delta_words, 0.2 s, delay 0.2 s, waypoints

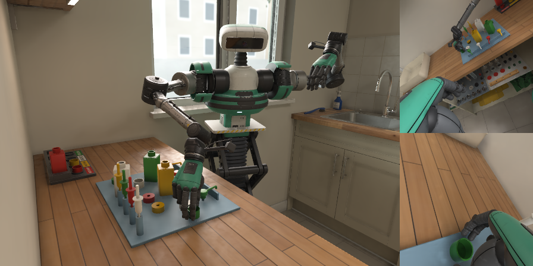R -18 408 683, -1 100 0, -27 0 -96, 48, tips 15 16 124, 24 78 125, 6 78 125, -10 40 66, -22 39 60. L 491 101 1144, 0 100 0, 75 0 66, 96, tips 15 12 123, 21 -106 124, 4 -106 125, -13 -107 122, -28 -104 102. Base. Camera 438, 0 26 97, 100 0 0

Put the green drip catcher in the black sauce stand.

R down 1 close 23t500511500i500488500m500487500r500500500l501500499 L right 0 tipaway 0 B500500500
